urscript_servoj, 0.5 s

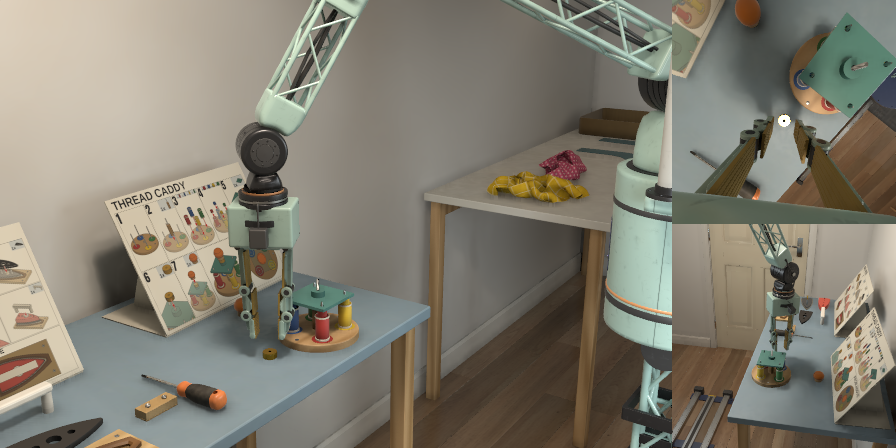R joints -51 59 91 1 30 -70, 565 665 69, -1 0 -100, -87 -50 1, 41. Torso joints 306. Base. Camera -423 1753 713, 58 -76 -29, -80 -60 -1
servoj([-0.8907, 1.0283, 1.5869, 0.0121, 0.5308, -1.2151])
rq_move(195)
set_torso([0.306])
set_base([0.000, 0.000, 0.0000])

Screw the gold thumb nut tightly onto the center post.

servoj([-0.8923, 1.0363, 1.5885, 0.0014, 0.5191, -1.1985])
set_base([0.000, 0.000, -0.0001])
